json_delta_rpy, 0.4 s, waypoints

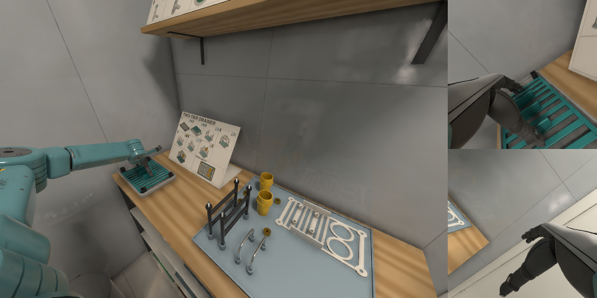R 522 -375 232, 32 -10 -94, 95 2 32, 96, tips 15 -12 123, 24 105 124, 6 106 125. L 472 719 54, 21 9 -97, -10 -99 -11, 96, tips 15 12 123, 24 -106 124, 6 -106 125. Base. Head 34 29. Camera 187 50 508, 73 48 -49, 55 -83 0

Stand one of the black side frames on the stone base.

{"right": {"position": {"x": 0.1, "y": 0.1, "z": -0.1}, "rotation": {"roll": 0.2, "pitch": -0.5, "yaw": 0.1}, "thumb": {"thumb_x": -0.1, "thumb_y": 0.0, "thumb_z": 0.0}, "index": {"index_x": -0.8, "index_y": 0.3, "index_z": -0.1}, "middle": {"middle_x": 0.1, "middle_y": 0.0, "middle_z": 0.0}}, "left": {"position": {"x": -0.3, "y": 0.0, "z": 24.5}, "rotation": {"roll": 0.6, "pitch": -0.4, "yaw": 0.0}, "thumb": {"thumb_x": -0.9, "thumb_y": 0.9, "thumb_z": -0.1}, "index": {"index_x": -0.1, "index_y": 0.0, "index_z": 0.2}, "middle": {"middle_x": -0.1, "middle_y": -0.2, "middle_z": 0.0}}, "base": {"forward": 0.0, "left": 0.2, "turn_left": 0.0}, "head": {"pan": -0.3, "tilt": 0.1}}
